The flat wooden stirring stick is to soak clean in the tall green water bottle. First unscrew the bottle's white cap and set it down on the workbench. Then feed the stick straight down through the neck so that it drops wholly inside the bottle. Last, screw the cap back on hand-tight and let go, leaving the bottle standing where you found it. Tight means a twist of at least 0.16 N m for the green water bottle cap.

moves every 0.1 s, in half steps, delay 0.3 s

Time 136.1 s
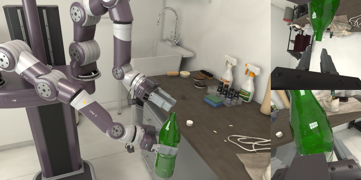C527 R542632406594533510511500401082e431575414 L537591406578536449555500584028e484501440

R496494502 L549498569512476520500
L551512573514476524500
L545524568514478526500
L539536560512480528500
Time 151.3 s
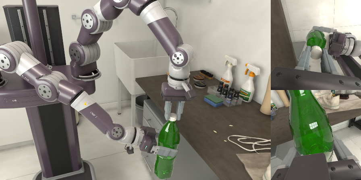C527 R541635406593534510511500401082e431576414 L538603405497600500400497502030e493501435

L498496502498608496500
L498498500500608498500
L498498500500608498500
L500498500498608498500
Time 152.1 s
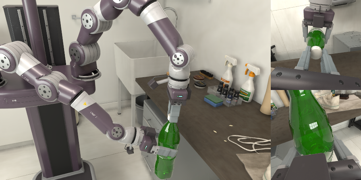C527 R541635406593535510511500401082e431576414 L538603405497600500509500600030e494502435

L498498502498608496500
L498498502498608496500
L498498502500608496500
L498498502500608496500
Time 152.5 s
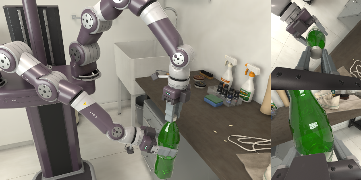C527 R541635406593535510511500401082e431576414 L538603405497600500579502561030e494502435

L500496502498606498500
L500496502498590498500
L500498502498568496500
L498498502500548496500
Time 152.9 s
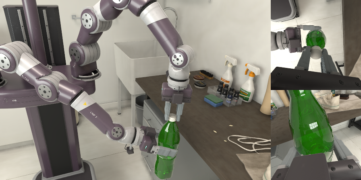C527 R541635406593534510511500401082e431576414 L538603405497600501599503484030e493502435

L498496502500532496500
L498496500500518496500
hold
hold
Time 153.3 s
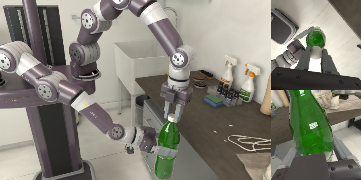C527 R541635406593535509510500401082e431576414 L538604405497600500576503436030e494502435

L500496502500510498500
L500496502500518498500
L498496502498520498500
L498496502498520498500
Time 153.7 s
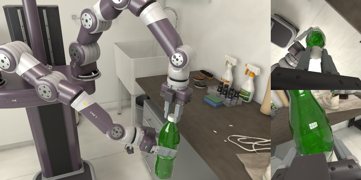C527 R541635406593535509510500400082e431576414 L538604405498600501572502430030e493502434

L498496502500514498500
hold
hold
L498496500500502498519
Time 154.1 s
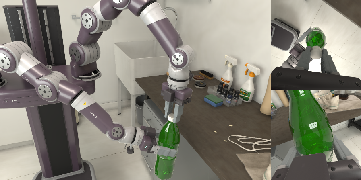C527 R541635406593534509510500400082e430576414 L538603405498600500562502422030e493502435

hold
hold
L496498502
L496498502500504500500
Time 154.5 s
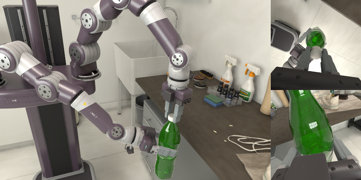C527 R541635406593534509510500400082e430576414 L538603405498600501561502421034e493502435

L496498502500518494500
L498500502500534486500
L498500504502546482500
L500500502502554478500
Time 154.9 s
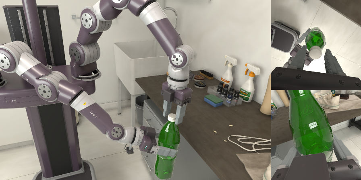C527 R541635406593534510511500401082e431576414 L538603405498600501559502420049e493502435

L500500502502558478500
L498498502502558478500
L498498500502558478500
L498500500502556478494
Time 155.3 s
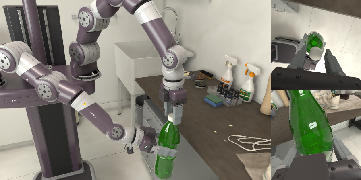C527 R541635406593534510511500401082e431576414 L539604405511599500530497405049e490499435

L498498500502550480500
L498498500500540484460
L498498500500522490460
L496498502500508496490
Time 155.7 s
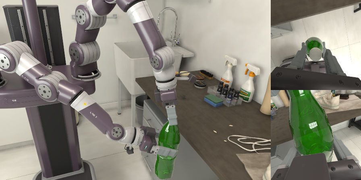C527 R541635406593534510511500401082e431576414 L539605405526596494485497401047e486497437

L496498502500504500490
L496498502500502500490
hold
hold
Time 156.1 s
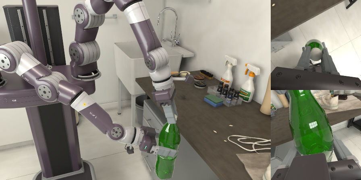C527 R541635406594534508509500400082e430577414 L539605405531594489467500406030e484496438

hold
hold
R496494502500496500514
hold
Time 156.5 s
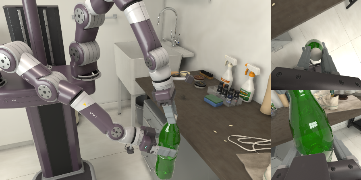C527 R541635406594534509509500400082e430577414 L539605405531594489468499405030e484496438

hold
hold
R488500502
R474500502
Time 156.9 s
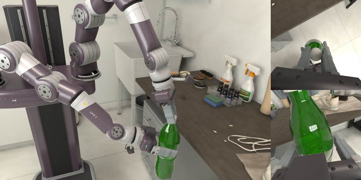C527 R541634406594534509510500400094e430576414 L539605405531594489466500406030e484496438

R454498497
R434498495
R418500493 L498490504
R410500493 L500486508500498500500
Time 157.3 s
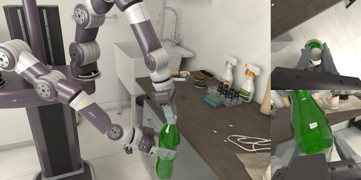C527 R539635406593534510511500401094e430574414 L539605405531594488466500406030e485496438

R412500493 L502478518500496500500
R416500493 L506468528500492498500
R428500495 L510452540500488498500
R448500495 L515440552502486498500
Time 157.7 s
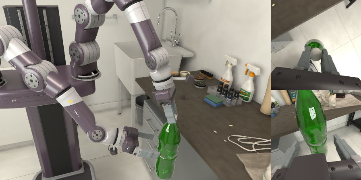C527 R523634404594534510511500401094e422565412 L539604406531594489467500406030e484496438

R468500498500500500500 L519434562502484498500
L521430568502480498500
L523430572500480500500
L525432578500478500500
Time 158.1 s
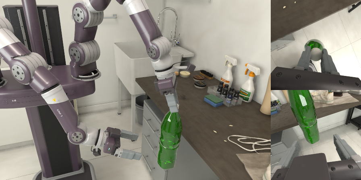C527 R508634402593534510511500401094e415558410 L542596414532594491474500403030e481491444

R496498502 L527440582502478498500
L527450588504476498500
L531460592502474498500
L533472596502474498500
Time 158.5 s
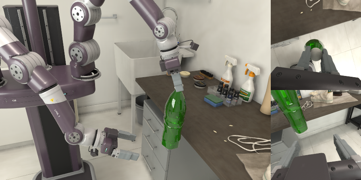C527 R506635402593534510511500401094e415558410 L547582429533594496489499401030e475486453

L533484598502474498500
L531492598502474500500
L531496598502474500500
L533496598502474498500
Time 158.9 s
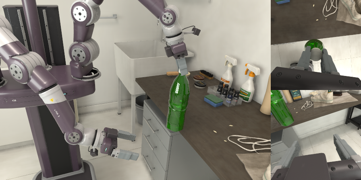C527 R506635402593534510511500401094e415558410 L554574449534594502507500400030e475485459

L533496600502474498500
L531498600502476498500
L531498594502476498500
L529496588502478498500
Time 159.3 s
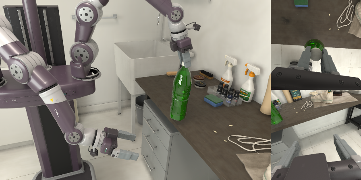C527 R506635402593534510511500401094e415558410 L562574470532594509526500404030e481487464

L523502574502482498500
L515512556502486498500
L510514536500490498500
L506512520
